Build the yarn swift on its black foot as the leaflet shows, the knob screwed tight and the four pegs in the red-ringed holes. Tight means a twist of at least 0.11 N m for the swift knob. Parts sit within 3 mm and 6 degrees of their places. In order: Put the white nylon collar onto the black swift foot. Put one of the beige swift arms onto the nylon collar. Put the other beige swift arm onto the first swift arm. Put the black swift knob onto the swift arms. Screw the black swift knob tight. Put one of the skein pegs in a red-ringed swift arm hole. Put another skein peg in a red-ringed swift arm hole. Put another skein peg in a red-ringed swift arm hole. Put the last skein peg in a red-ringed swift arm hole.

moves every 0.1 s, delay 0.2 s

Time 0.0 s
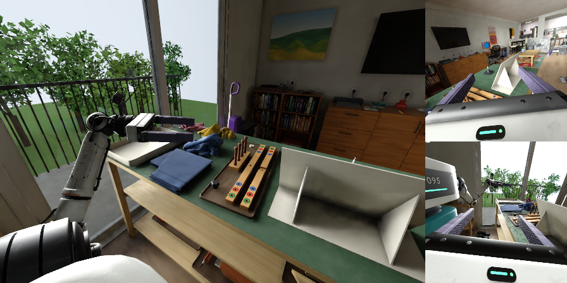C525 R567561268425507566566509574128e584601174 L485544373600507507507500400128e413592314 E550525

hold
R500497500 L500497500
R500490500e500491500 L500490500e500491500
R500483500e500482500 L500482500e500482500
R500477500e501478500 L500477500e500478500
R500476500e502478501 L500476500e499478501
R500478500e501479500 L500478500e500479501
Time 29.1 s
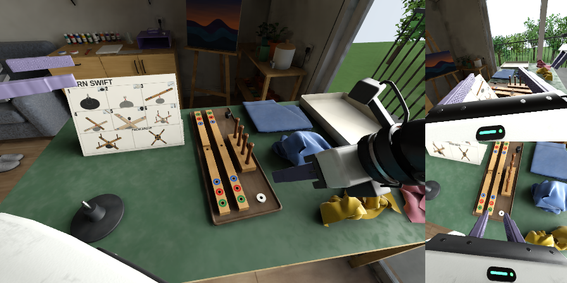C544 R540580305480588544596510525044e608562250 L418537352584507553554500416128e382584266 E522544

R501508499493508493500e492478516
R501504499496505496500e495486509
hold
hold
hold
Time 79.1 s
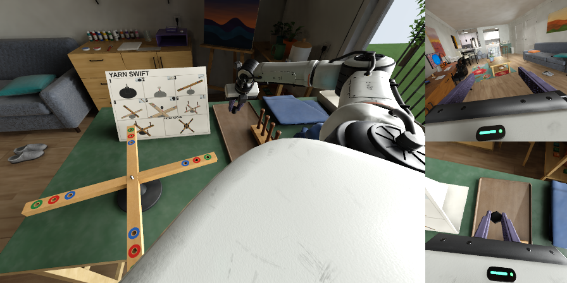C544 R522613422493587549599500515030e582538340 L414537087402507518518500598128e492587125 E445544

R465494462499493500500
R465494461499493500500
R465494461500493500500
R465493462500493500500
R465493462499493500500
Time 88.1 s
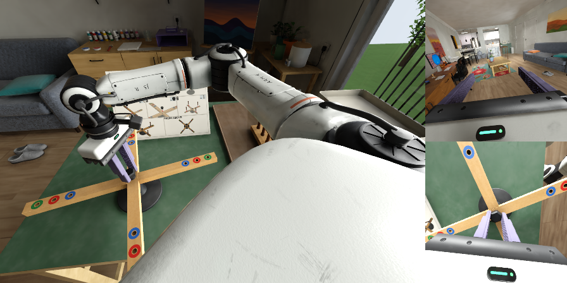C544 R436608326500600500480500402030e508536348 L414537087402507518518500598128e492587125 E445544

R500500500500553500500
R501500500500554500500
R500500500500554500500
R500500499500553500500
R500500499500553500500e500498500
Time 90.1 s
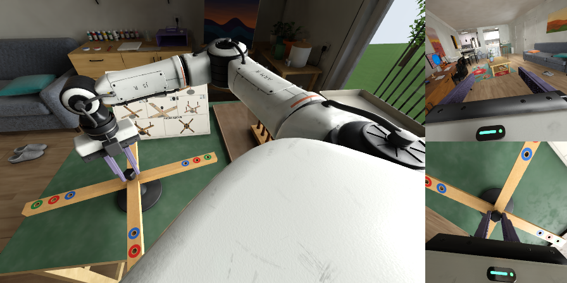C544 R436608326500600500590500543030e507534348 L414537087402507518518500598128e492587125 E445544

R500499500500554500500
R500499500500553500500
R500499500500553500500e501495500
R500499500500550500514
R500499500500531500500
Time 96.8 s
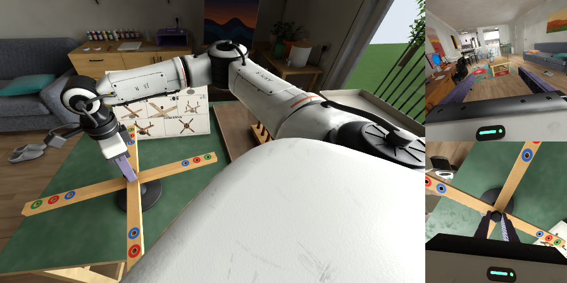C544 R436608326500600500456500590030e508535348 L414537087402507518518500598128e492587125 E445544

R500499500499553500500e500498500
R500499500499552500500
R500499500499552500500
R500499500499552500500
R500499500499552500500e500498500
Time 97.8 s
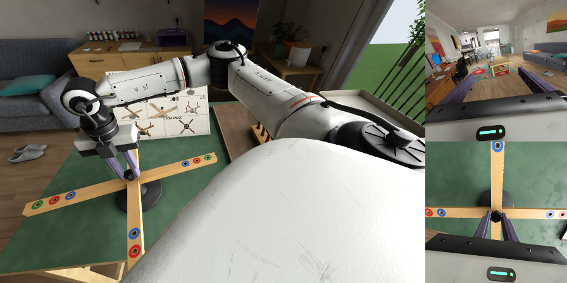C544 R436608326501600500600499502030e507535348 L414538087402507518518500598128e492588125 E445544

R500499500500553500500
R500499500500549500514
R500499500500530501500
hold
R500499500500501500500
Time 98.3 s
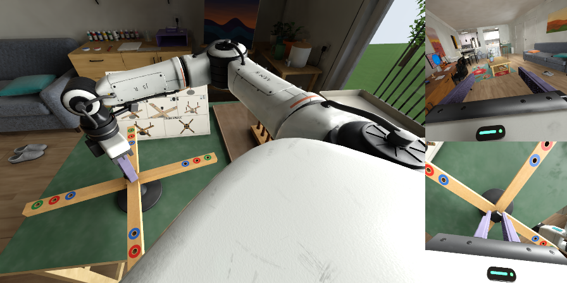C544 R436609326500600500566500425030e508534348 L414538087402507518518500598128e492588125 E445544

hold
hold
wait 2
R500500500500478500500
R500500500500455500500
R500500500500448500500
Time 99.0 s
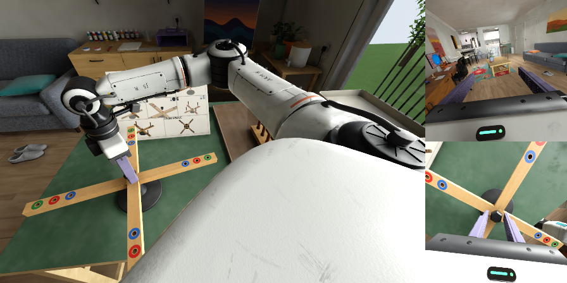C544 R436608326500600500569500428044e507534348 L414538087402507518518500598128e492588125 E445544

R500500499500448500500e501497500
R500500499500448500500
R500500500500448500500
R500500501500448500500
R500500501500448501500
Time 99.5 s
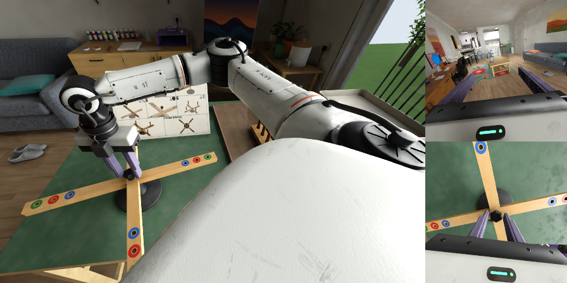C544 R436607326500600500598500518044e507533348 L414537087402507518518500598128e492587125 E445544

R500500500500448501500
R500500499500448500500
R500500500500448500500
R500500500500448500500e500499500
R500500500500448500500
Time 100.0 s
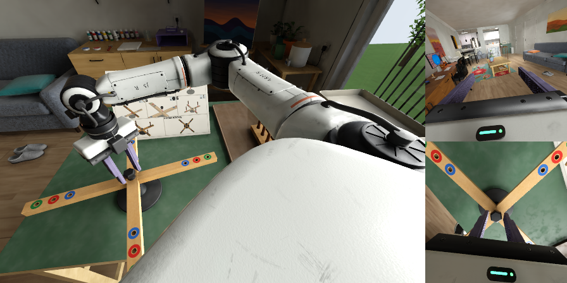C544 R436607326500600500537500593044e508535348 L414537087402507518518500598128e492587125 E445544

R500500500500448500500
R500501500500448500500
R500500500500448500500
R500500500500448500500
R500500500500447500500e500497500 Le500500499
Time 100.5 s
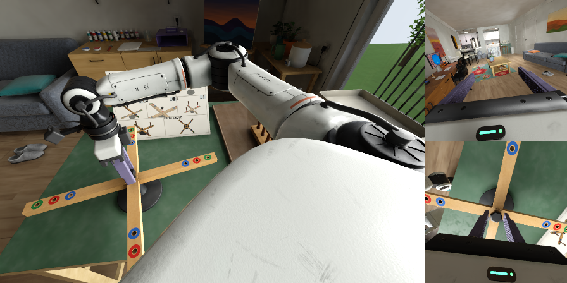C544 R436608326500600500442500581044e508536348 L414537087402507518518500598128e492588125 E445544

R500500500500448500500
R500499500500448500500
R500500500500448500500
R500500500500448500500
R500500500500448500500
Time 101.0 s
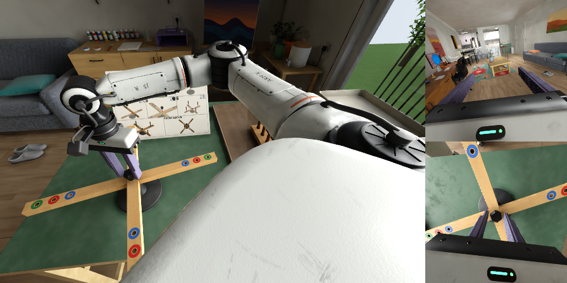C544 R436608326500600500400500494044e508535348 L414537087402507518518500598128e492587125 E445544

R500500500500449500500
R500500500500454500500
R500500500500460500500
R500501500500471500500e498497499
R500501500500483500500
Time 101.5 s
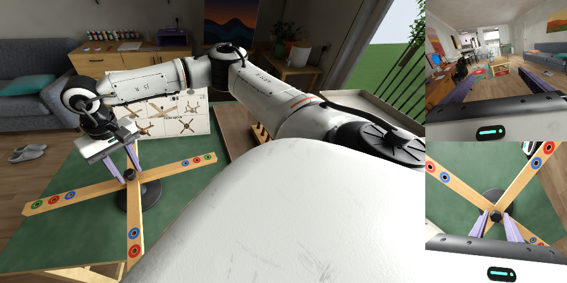C544 R436608326500600500446500416044e508536348 L414537087402507518518500598128e492587125 E445544

R500500500500492500500
hold
hold
R500500500500501500460
R500500500500500500460
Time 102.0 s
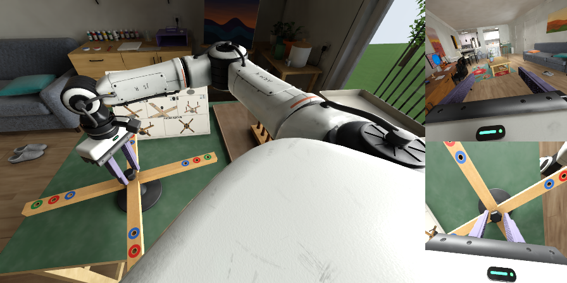C544 R436608326500600500468500405044e508535348 L414537087402507518518500598128e492587125 E445544

R500500500500500500460
hold
R500500500500500500466
hold
hold
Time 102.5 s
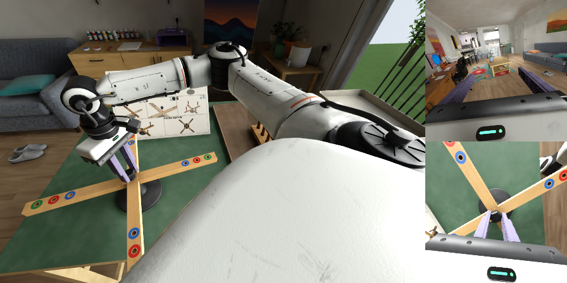C544 R436608326500600500467500406030e508535348 L414537087402507518518500598128e492587125 E445544

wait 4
R500500500500522500500
R500500500500545500500
R500500500500552500500
R500500500500552500500
R500500500500552500500
R500500500500552499500
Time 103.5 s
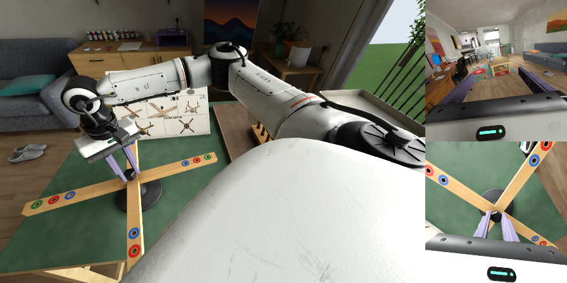C544 R436608326500600500417500444030e508536348 L414537087402507518518500598128e492587125 E445544

R500500500500552499500e498497499
R500500500500552499500
R500500500500552499500
R500500500500552499500
R500500500500553499500
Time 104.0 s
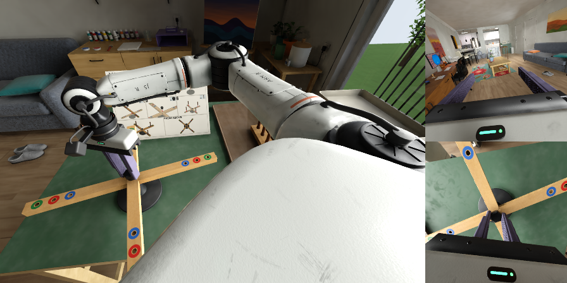C544 R436608326500600500408500540030e508535348 L414537087402507518518500598128e492587125 E445544

R500500500499553500500
R500500500499552500500e500498500
R500500500499552499500
R500500500499552500500
R500500500499552500500
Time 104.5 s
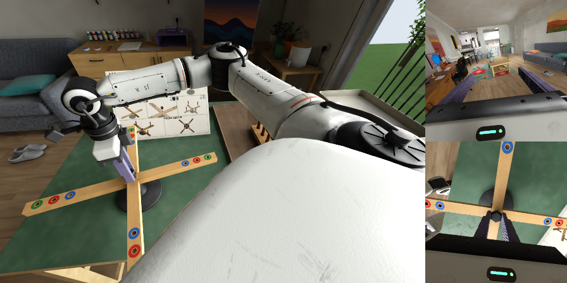C544 R436608326500600500485499599030e508535348 L414537087402507518518500598128e492588125 E445544

R500500500499552500500
R500499500499552500500e501496500
R500499500499552500500
R500499500499553500500
R500499500499553500500
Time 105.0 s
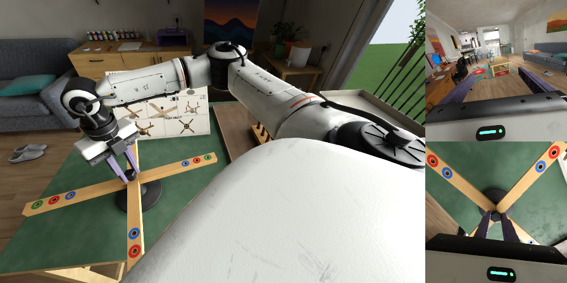C544 R436608326500600501575499566030e507534348 L414537087402507518518500598128e492587124 E445544

R500499500500552500500
R500499500500552500500
R500499500500552501500
R500499500500552501500
R500499500500548500514e500497500
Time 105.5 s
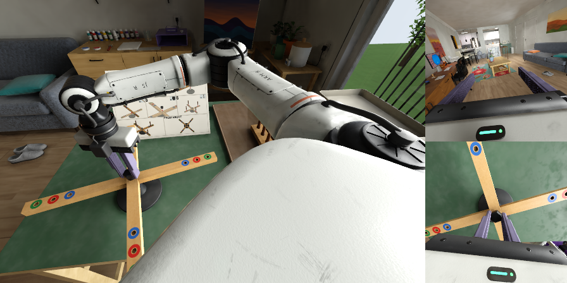C544 R436608326500600500596500471030e507534348 L414536087402507518518500598128e492587124 E445544

R500499500500530500500
R500499500500510501500
hold
hold
hold
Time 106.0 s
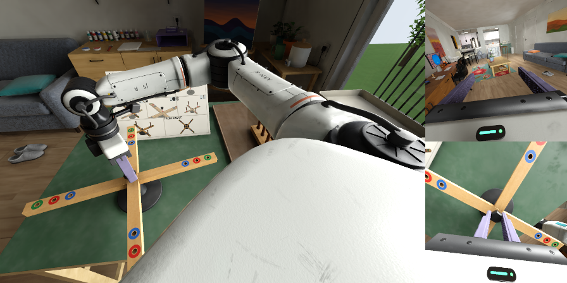C544 R436608326500600500565500424036e507534348 L414537087402507518518500598128e492588125 E445544

R500500500500500500500
hold
hold
R500501499500478500500
R500501500500455500500
R500500500500448500500
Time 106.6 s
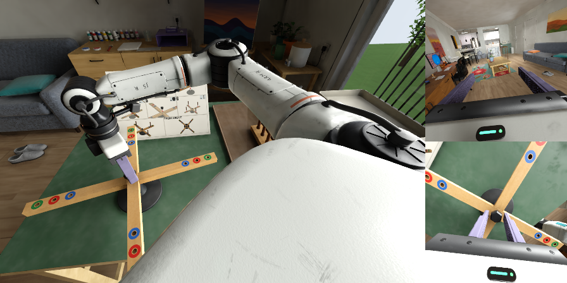C544 R436608326500600500575500434044e507534348 L414537087402507518518500598128e492588125 E445544

R500500500500448500500
R500500500500448500500
R500500500500448500500e501497500
R500500500500448500500
R500500500500448500500
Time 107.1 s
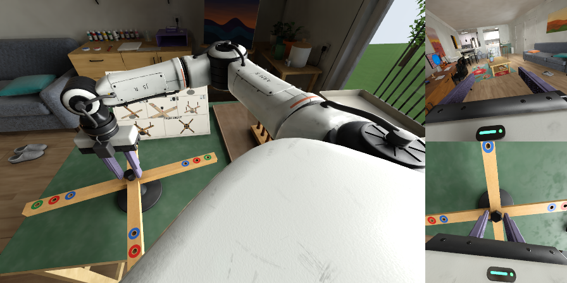C544 R436608326500600500596500528044e507534348 L414537087402507518518500598128e492587125 E445544

R500500500500448501500
R500500500500448501500
R500500500500448500500
R500500500500448500500
R500500500500448500500
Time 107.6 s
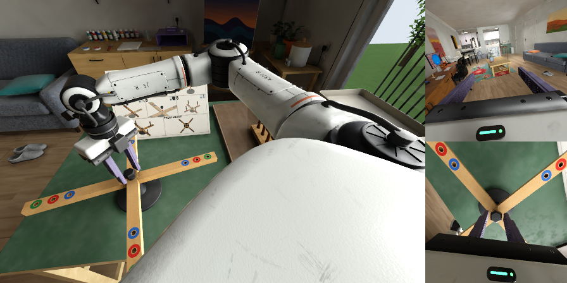C544 R436607326500600500528500596044e508534348 L414536087402507518518500598128e492587124 E445544

R500500500500448500500e500499500
R500500500500448500500
R500500500500448500500
R500501500500448500500
R500500500500448500500
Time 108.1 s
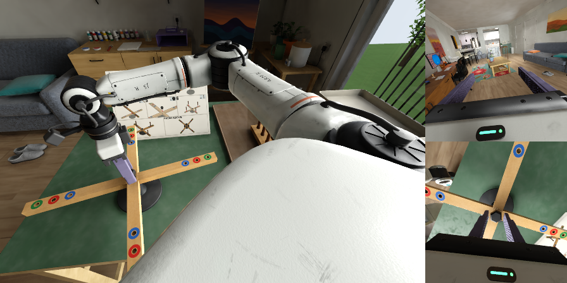C544 R436608326500600500434500575044e508535348 L414537087402507518518500598128e492587125 E445544

R500500500500448500500e498497499
R500500500500448500500
R500499500500448500500
R500500500500447500500
R500500500500447500500
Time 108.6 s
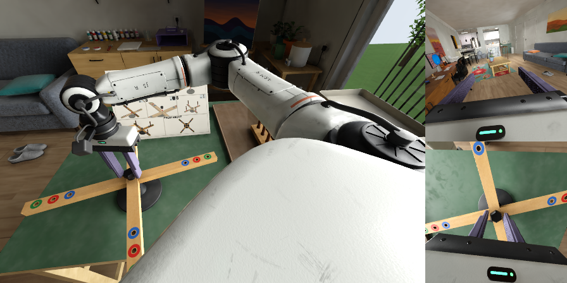C544 R436607326500600500401500484044e508535348 L414536087402507518518500598128e492587124 E445544

R500500500500449500500
R500500500500454500500
R500500500500461500500
R500501500500472500500
R500501500500483500500
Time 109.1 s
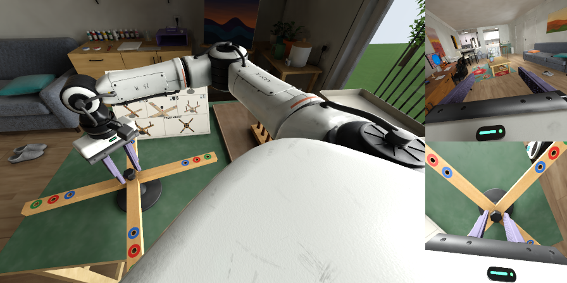C544 R436607326500600500452500412044e508536348 L414536087402507518518500598128e492587124 E445544

R500500500501492500500
R500500500
R500500500500500500500
R500500500500500500460
R500500500500500500460e500497500
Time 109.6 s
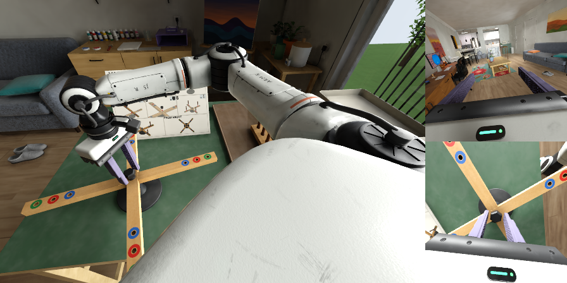C544 R436608326500600500467500406044e508536348 L414537087402507518518500598128e492587124 E445544

R500500500500500500460e500497500
Re500498500
hold
hold
hold
R500500500500500500464
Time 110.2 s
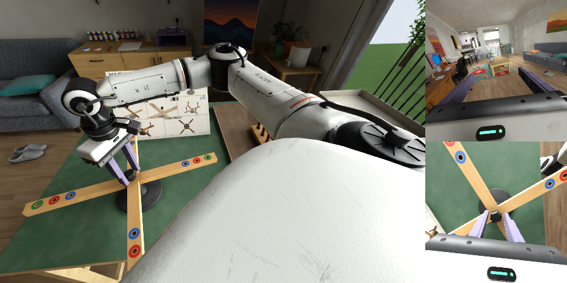C544 R436609326500600500467500405044e508536348 L414538087402507518518500598128e492588125 E445544

hold
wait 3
R500500500500522500500
R500500500500545500500
R500500500500552500500
R500500500500552500500
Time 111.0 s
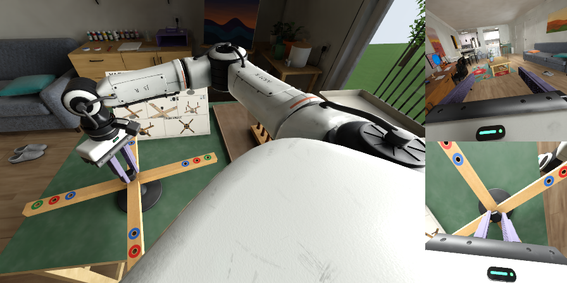C544 R436609326500600500446500416030e508536348 L414537087402507518518500598128e492588125 E445544

R500500500500552500500
R500500500500552500500e501497500
R500500500500552500500
R500500500500552500500
R500500500500552500500
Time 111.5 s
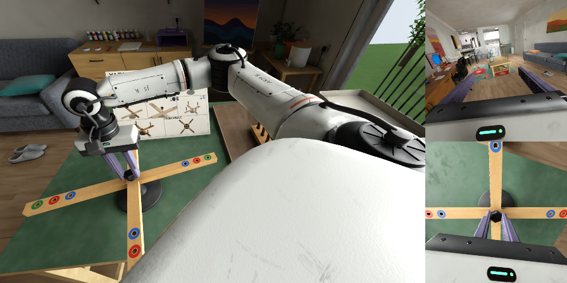C544 R436609326500600500400500501030e508536348 L414537087402507518518500598128e492588125 E445544

R500499500500552500500
R500499500500552500500
R500499500500552500500e500497500 Le500500499
R500499500500553500500
R500499500500553500500
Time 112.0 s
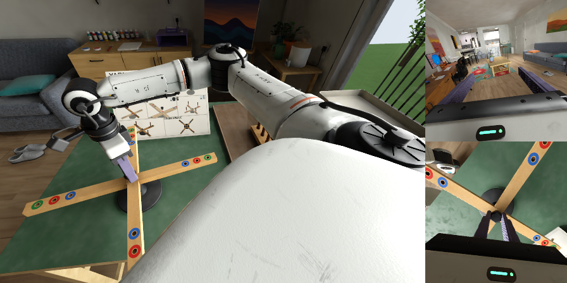C544 R436609326500600500447500585030e508536348 L414537087402507518518500598128e492588125 E445544

R500499500500552500500
R500499500500552500500
R500499500500552500500e501496500
R500499500500552500500
R500499500500552500500
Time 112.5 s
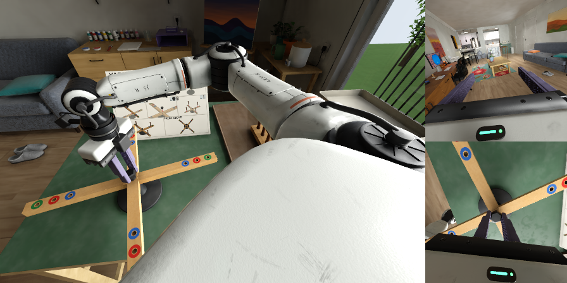C544 R436608326500600500544500590030e508535348 L414537087402507518518500598128e492588124 E445544

R500499500500552500500
R500499500500552500500
R500499500500552500500
R500499500500552500500
R500499500500552500500
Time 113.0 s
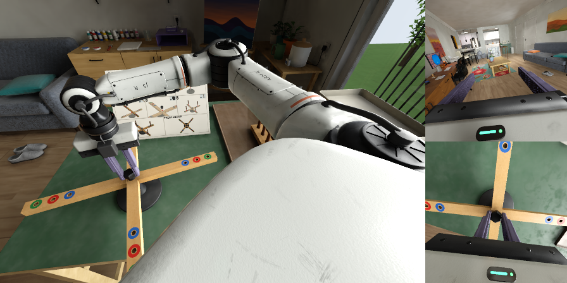C544 R436608326500600500599500512030e508534348 L414536087402507518518500598128e492587124 E445544

R500499500500553500500e500497500
R500499500500549500514
R500499500500530500500
hold
hold
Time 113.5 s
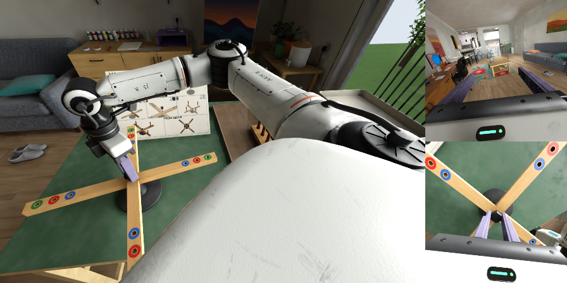C544 R436609326500600500568500427030e507534348 L414537087402507518518500598128e492588125 E445544

hold
hold
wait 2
R500500500500478500500
R500500500500456500500
R500500500500448500500
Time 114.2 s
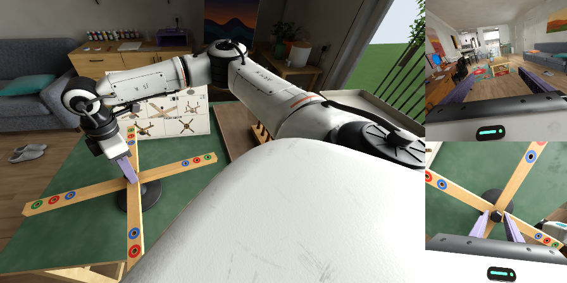C544 R436608326500600500569500428044e508534348 L414537087402507518518500598128e492587125 E445544

R500500500500448500500
R500500500500448500500e500499500
R500500500500448500500
R500500500500448500500
R500501500500448500500
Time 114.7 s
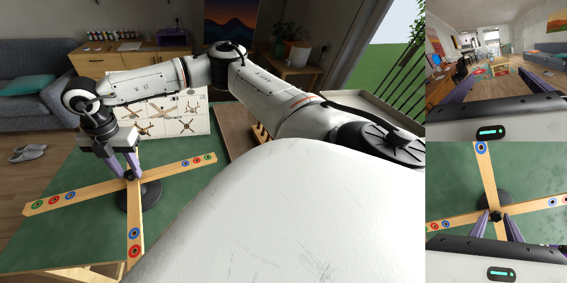C544 R436609326500600500598500518044e507535348 L414538087402507518518500598128e492588125 E445544

R500500500500448500500
R500500500500448500500
R500500500500448501500e501498500 Le500500499
R500500500500448501500
R500499500500448500500
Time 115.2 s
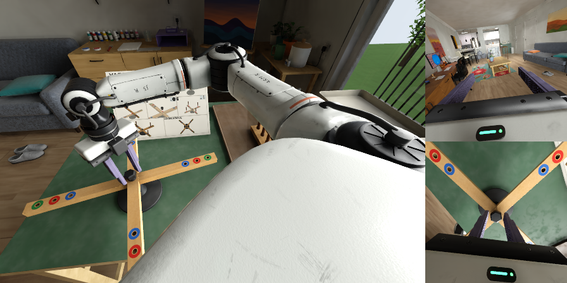C544 R436609326500600500537500593044e508535348 L414538087402507518518500598128e492588125 E445544

R500500500500448500500
R500500500500447500500
R500500500500447500500
R500500500500448500500
R500500500500448500500
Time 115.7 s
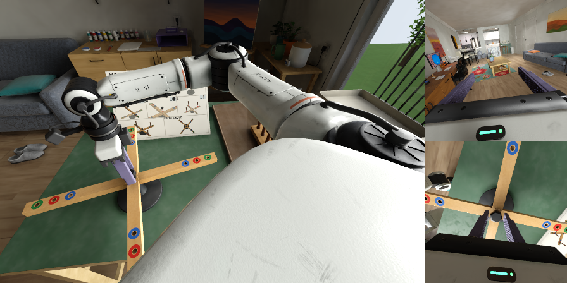C544 R436608326500600500441500581044e508536348 L414537087402507518518500598128e492588125 E445544

R500500500500448500500e499497500 Le500500499
R500500500500448500500
R500500500500448500500
R500500500500448500500
R500500500500448500500
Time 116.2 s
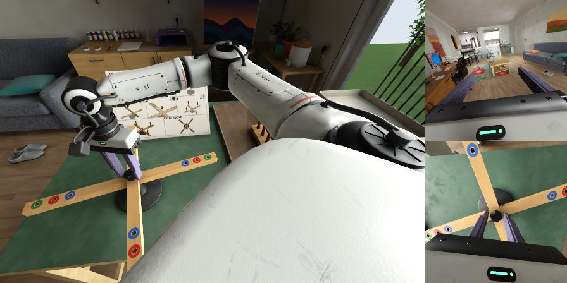C544 R436608326500600500400500493044e508535348 L414537087402507518518500598128e492587125 E445544

R500500500500449500500
R500500500500454500500
R500500500501461500500
R500501500501472500500
R500501500500483500500
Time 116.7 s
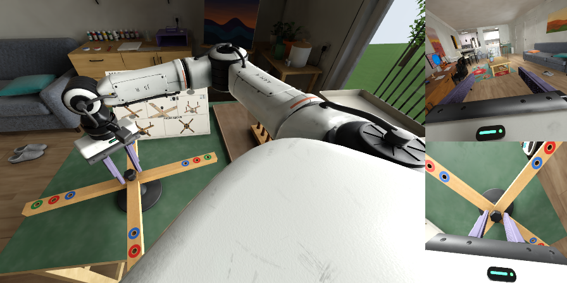C544 R436608326500600500446500416044e508536348 L414537087402507518518500598128e492587125 E445544

R500501500500492500500
hold
hold
R500500500500500500460
R500500500500500500460
